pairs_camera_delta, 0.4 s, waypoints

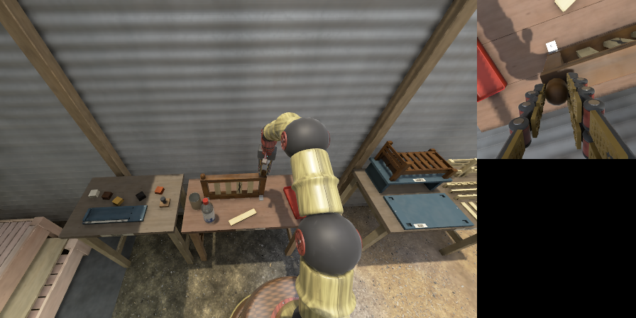R 144 68 1082, -1 68 73, -97 -17 15, 27. Camera 1082, 0 -68 -73

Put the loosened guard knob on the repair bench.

position x=+0 y=+0 z=+1 rotation rx=+0.4 ry=-10.6 rz=-11.4 grip=-9
